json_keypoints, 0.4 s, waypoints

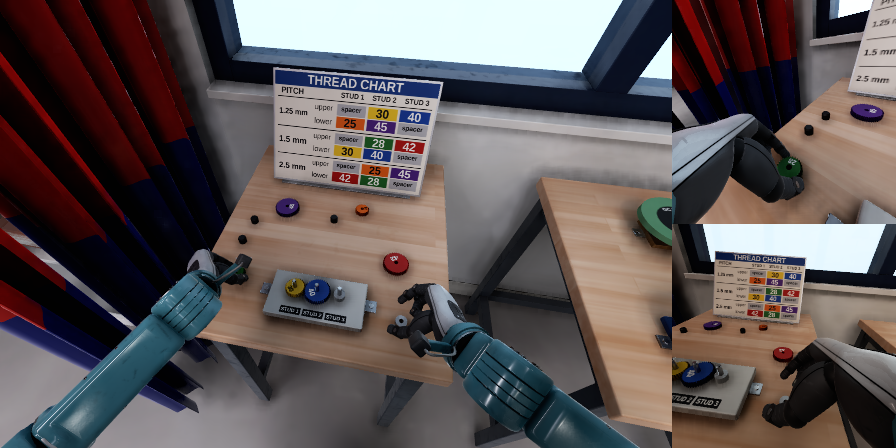R 383 -132 808, 27 53 -80, 88 -47 -1, 28, tips 15 17 124, 15 76 125, 6 43 74. L 519 181 765, 38 -36 -85, -69 -72 0, 19, tips 15 -21 124, 16 -67 125, 6 -44 69. Base. Head -4 50. Camera 155 -5 1331, 64 -4 -77, -7 -100 0
{"right": {"points": [350.2, -194.7, 904.8, 362.2, -120.4, 808.3, 404.2, -142.8, 808.0], "thumb": [15.2, 17.3, 124.2], "index": [15.0, 76.2, 125.4], "middle": [6.4, 43.4, 74.0]}, "left": {"points": [473.1, 224.7, 866.7, 505.3, 166.9, 764.7, 532.5, 195.5, 764.7], "thumb": [15.4, -21.1, 124.1], "index": [16.0, -67.2, 125.1], "middle": [6.4, -43.7, 68.8]}, "base": [0.0, 0.0, 0.000], "head": [-0.069, 0.872]}

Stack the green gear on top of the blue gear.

{"right": {"points": [324.1, -218.5, 898.4, 348.3, -149.9, 800.1, 385.4, -179.2, 800.2], "thumb": [14.7, 17.2, 124.2], "index": [14.8, 76.0, 125.4], "middle": [6.4, 43.4, 74.3]}, "left": {"points": [474.1, 225.9, 867.4, 511.0, 172.7, 765.6, 528.3, 190.8, 765.4], "thumb": [16.4, -28.1, 123.1], "index": [16.0, -61.2, 124.1], "middle": [6.4, -43.8, 64.9]}, "base": [0.0, -0.1, 0.000]}
